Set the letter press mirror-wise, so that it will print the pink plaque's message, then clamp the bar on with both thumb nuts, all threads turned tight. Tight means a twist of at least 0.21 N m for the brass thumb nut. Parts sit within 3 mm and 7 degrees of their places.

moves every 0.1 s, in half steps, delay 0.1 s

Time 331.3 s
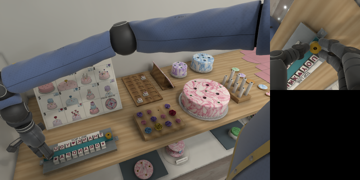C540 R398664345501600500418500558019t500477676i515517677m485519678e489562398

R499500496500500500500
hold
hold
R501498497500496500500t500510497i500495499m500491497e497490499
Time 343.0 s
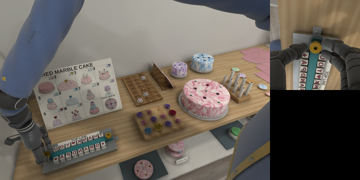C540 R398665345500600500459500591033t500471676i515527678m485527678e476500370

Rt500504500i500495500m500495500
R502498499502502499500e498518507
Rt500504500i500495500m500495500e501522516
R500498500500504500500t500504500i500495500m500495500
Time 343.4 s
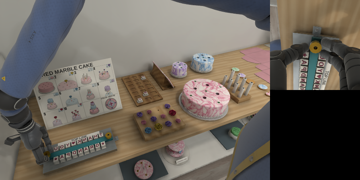C540 R398665345500600500460500591025t500475676i515523678m485523678e476500370

Rt500499500i500495500m500495500e501522516
R501498497500504500500t500499500i500495500m500495500
R501500497500512500500i500499500m500495500e504528524
R501498496500520500500t500502500i500499500m500499500e505540534
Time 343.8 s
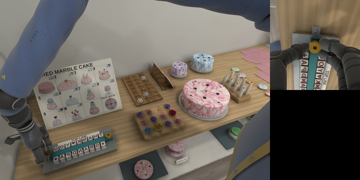C540 R398665345500600500463500593022t500474677i515519679m485518678e477503374

R501500496500546500500t500507498i500495498m500495498e510556549
R501500497500580500500t500512496i500491496m500491496
R501500497502604499500t500514495i500489496m500488495
R501498496502612499500
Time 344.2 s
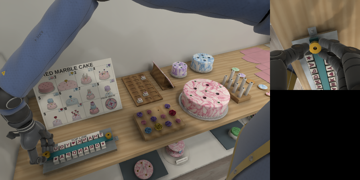C540 R397665345500600500505500600019t500476676i515517678m485518678e479512383

R501498496500614500500m500488496
R499498496500612500500
R499498496500610500500
R499498496501610502500
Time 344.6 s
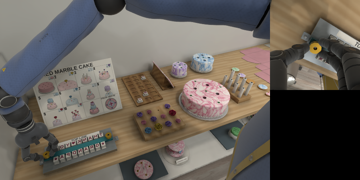C540 R397665345500600500577500564019t500477676i515518678m485518678e481523391

R499498496503608501500
R499498496500600500500e504534505
R499498496500592500500
R499496496500590500500
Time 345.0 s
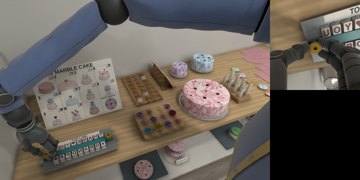C540 R398665346500600500600500493019t500477676i515518678m485519678e483532395

R499496496500594500500
R499498496501600502500
R497496497501602502500
R497496497500604500500e504540499
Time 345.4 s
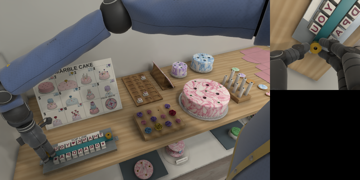C540 R398665346500600500571500430019t500477676i515518678m485518678e485540398

R497496497500604500500
R497496497501604502500
R497496497501604502500
R497496497500604500500e502534493
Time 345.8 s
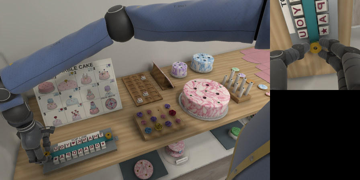C540 R398665346500600500503500400019t500477676i515518678m485518678e487549399

R497496497500602500500
R497496497503600501500
R497496497503600501500
R497496497500600500500
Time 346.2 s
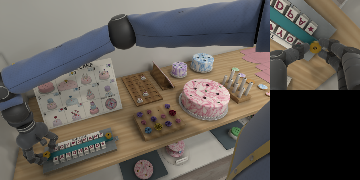C540 R398665345500600500435500424019t500476676i515518678m485518678e489556399

R497496497500600500500e501524491
R497496497501600502500
R497496497501598502500e501512496
R499496496501596502500e499502496
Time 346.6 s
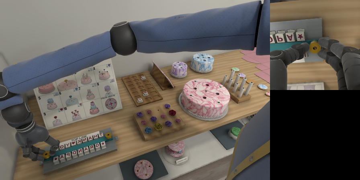C540 R398665345500600500401500488019t500476676i515517678m485517678e490562399

R499496496500574500500
R499496496500538500500
hold
hold
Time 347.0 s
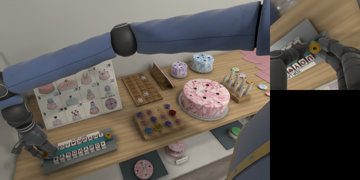C540 R398665345500600500405500531019t500476676i515517678m485517678e490563399

R499494498500496500500t500510497i500493498m500492497e492484496
R499494498500494500500t500503499i500498499m500497499e493478498
R499496498501488502500t500499500i500501500m500501500e493484498
R499496498501478502500t500498500i500502500m500502500
